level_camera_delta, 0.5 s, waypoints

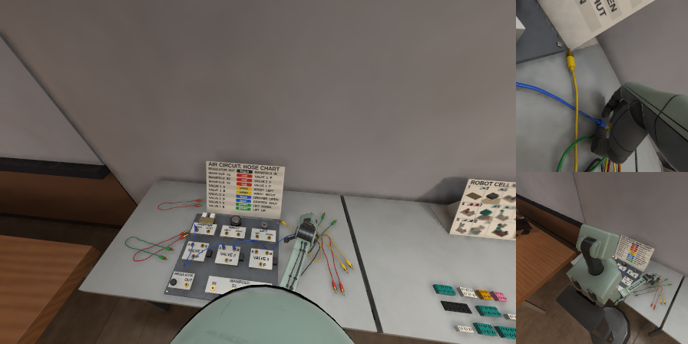R 275 886 466, 41 91 2, 8 -5 100, 11, tips 22 35 129, 23 78 131, 8 52 89, -13 49 80. Base. Head 3 44. Camera 889, 0 70 72, 100 0 0

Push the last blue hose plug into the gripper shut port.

R500504500500500500494t500504501i501495500m500500499r500500499
